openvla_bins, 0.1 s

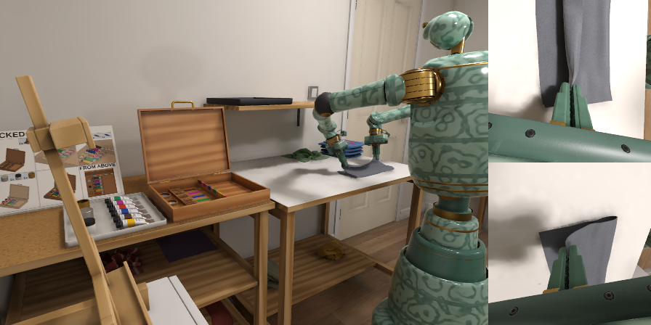R 713 -27 1610, -3 99 -12, 61 -8 -79, 2. L 500 8 1480, 46 88 13, 30 -2 -95, 3. Base. Camera 397, 0 -97 -23

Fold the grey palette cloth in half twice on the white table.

128 128 128 127 128 128 8 128 128 129 128 128 128 9 128 128 128
